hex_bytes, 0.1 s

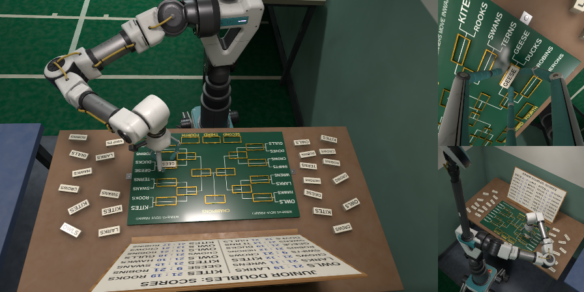R -133 896 440, 1 100 -1, -5 2 100, 48, tips 0 -30 200, 27 15 199, -27 15 199. Base. Camera 1743, 7 87 50, 100 -8 0

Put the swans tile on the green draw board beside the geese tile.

8E276D7FA7FB800835B94800800800800800800800800800800800800
